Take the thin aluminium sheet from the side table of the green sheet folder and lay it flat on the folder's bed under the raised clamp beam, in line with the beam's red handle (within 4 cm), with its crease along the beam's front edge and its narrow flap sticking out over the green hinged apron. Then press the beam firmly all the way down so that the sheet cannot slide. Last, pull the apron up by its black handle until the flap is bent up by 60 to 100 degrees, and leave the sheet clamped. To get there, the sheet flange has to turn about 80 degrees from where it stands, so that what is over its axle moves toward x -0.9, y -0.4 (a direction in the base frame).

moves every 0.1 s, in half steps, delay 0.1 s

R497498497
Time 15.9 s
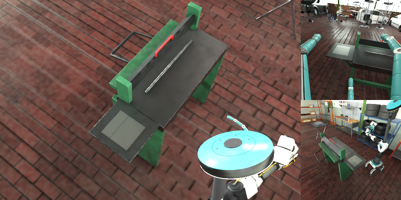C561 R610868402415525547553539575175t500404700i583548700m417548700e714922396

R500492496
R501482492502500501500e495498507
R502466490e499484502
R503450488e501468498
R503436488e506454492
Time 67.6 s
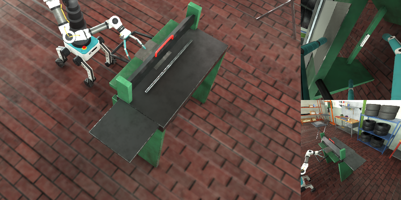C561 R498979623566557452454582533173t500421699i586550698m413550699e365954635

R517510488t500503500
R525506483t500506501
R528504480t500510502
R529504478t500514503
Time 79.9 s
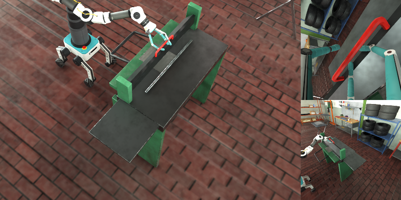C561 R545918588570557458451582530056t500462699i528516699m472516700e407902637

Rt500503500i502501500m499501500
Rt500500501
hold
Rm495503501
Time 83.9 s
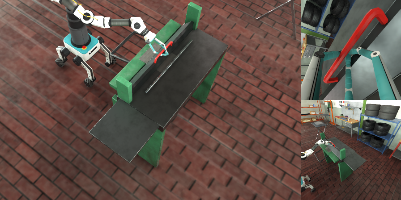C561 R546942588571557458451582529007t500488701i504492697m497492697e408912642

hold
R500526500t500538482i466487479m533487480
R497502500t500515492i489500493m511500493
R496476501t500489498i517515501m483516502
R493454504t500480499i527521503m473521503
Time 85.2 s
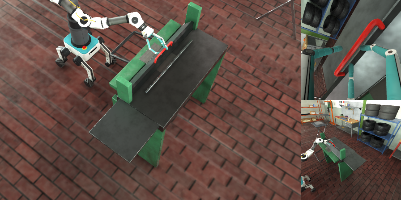C561 R540932591570557458451582529057t500467699i530518700m469518699e402913635

R419488558497502494500i499499500
R405508572494504492500
R394530584493506490500
R387540591491506489500
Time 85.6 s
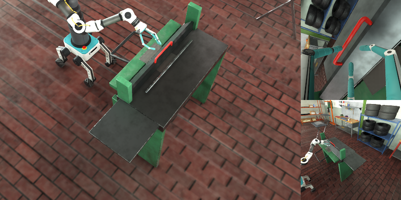C561 R526931601572554455454584528054t500467699i529517700m471517699e389925628

R387546594493506487500
R386546595493506487500e408592503
R387546594493506487500e411588511
R387548594490506487500
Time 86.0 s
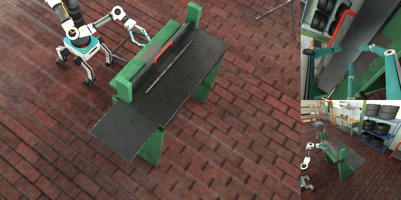C561 R510936613574548452460588526054t500467699i529517700m471517699e378936626

R385550592490506487500
R385552592491506489500
R388554592493506490500
R391558589
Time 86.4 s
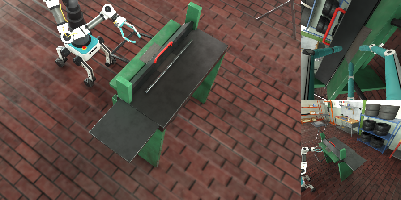C561 R492944626575540447467592523054t500467699i529517700m471517699e364948629

R392562588
R392566585
R392568582
R394570581
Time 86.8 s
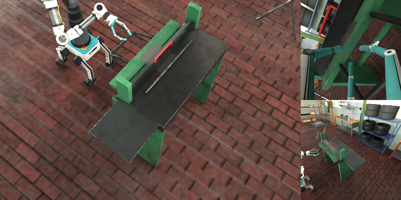C561 R475954639575538446469593522054t500467699i529517700m471517699e352957633

R402574575
R415580568
R443590548
R469598526
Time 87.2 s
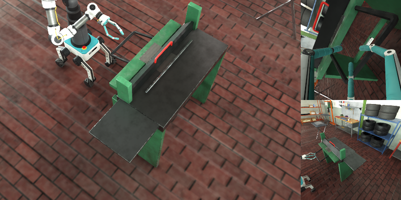C561 R458967651575538446469593522054t500467699i529517700m471517699e336964638

R499594504
R520584488
R535564475
R545548468
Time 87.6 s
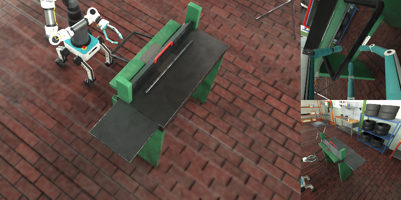C561 R459980651575538445469593522054t500467699i529517700m471517699e332965640

R549534464
R550528465
R536518474
hold
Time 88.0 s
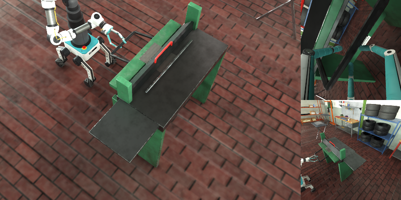C561 R466986645575538445469593522054t500467699i529517700m471517699e335965639

hold
R503500500
hold
hold
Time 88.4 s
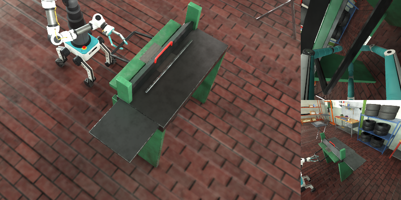C561 R468987644575538446469593522054t500467699i529517700m471517699e337964639

Rt500513500i490494500m510494500
Rt500509502i490494501m509494502
Rt500509502i490494501m509494502
Rt500511500i489494500m511494500
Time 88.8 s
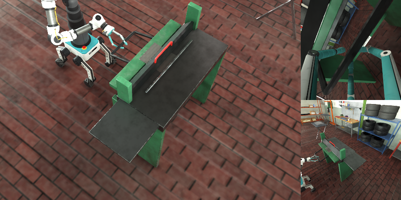C561 R468987644575538446469593522033t500477701i519511701m480511701e337964639

Rt500513499i488493499m513493499
Rt500513499i489494499m512493499
hold
Rm503498499
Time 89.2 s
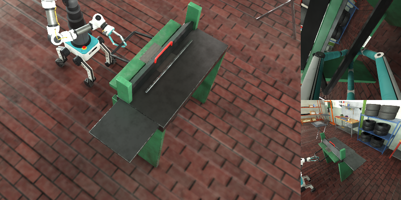C561 R468987644575538446469593522004t500491700i507504700m493504700e337964639

Rt500504499
Rt500505498
Rt500506497
Rt500507497
Rt500507497
hold
R497498503t500499501i497498500m503498500
R494490506t500503499i495496498m505497498
R493480507499500499500t500514494i482489491m518489491
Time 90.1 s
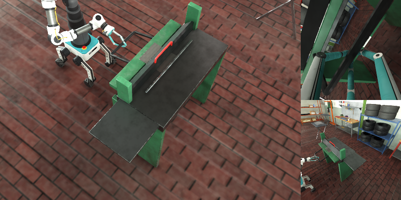C561 R468987644575538446469592522000t500493700i505503700m494503700e337964639

R493468507t500526487i468482480m532482481
R493458510t500534482i458476472m541476472
R489442511
R487430513i460475473m540475473
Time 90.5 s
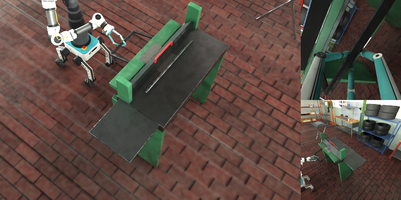C561 R468984644575538446469592522000t500497697i503504699m496504699e337964639

R487410513t500530484
R489390511
R493374510
R497366506
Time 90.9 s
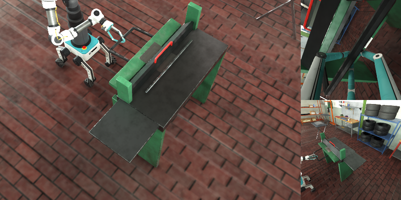C561 R467971645575538446469592522000t500498697i503505699m496504699e339963637

R504364501t500529485
R508358497
R514362494
R520366488
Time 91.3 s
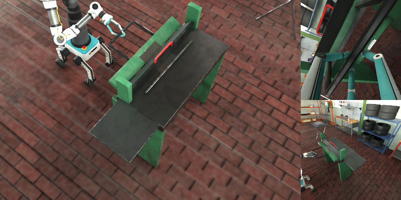C561 R468954644575538446469593522000t500499696i503505699m496505699e345961635

R527374484
R531376480500500500500
R536380477501500501500
R541384472503500503500t500527486
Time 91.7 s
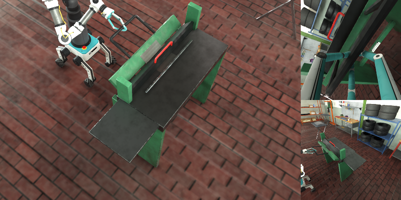C561 R473933640575537446470593522000t500500696i503506699m496506699e359954632

R548388468504500504500
R552392464504500507500
R557396461504500507500
R562400457506500508500
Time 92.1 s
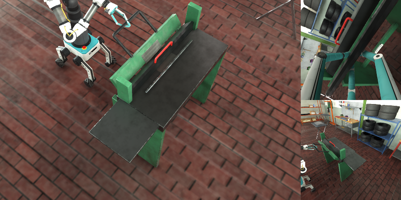C561 R480920635574540446468592523000t500500696i503506699m496506699e369947630

R567406454506500508500
R570412451507500507500
R576418448507500507500
R577424446506500506500
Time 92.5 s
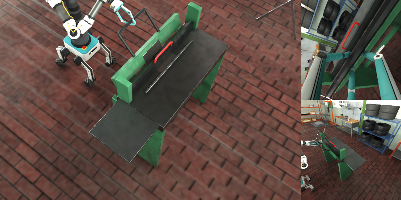C561 R490907628572545447464590526000t500500695i503506699m496506699e381935628

R577432446504500507500
R573442448504500507500
R566452452e538450504
R556462460504500504500e531458505
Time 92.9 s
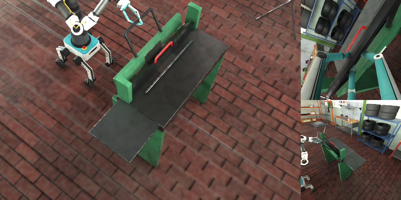C561 R502897619570549448461587528000t500501695i503506699m496506699e390924628

R538474475
R521482487
hold
R503492500
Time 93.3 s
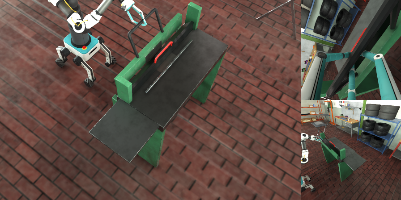C561 R508894615570550449460586530000t500501695i503507699m497506699e394918629

hold
hold
R485502513500500500500
R467512529499500499500
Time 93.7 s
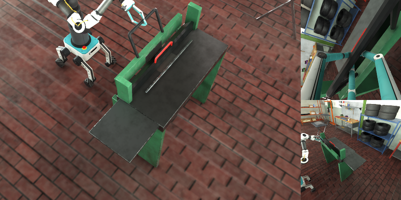C561 R508894615570550449460587530000t500501695i503507699m497506699e394918629

R440530548497500497500m540473473
R416546566496500496500
R402564575494500494500
R401574577494500494500t500493503i500497500m500498500
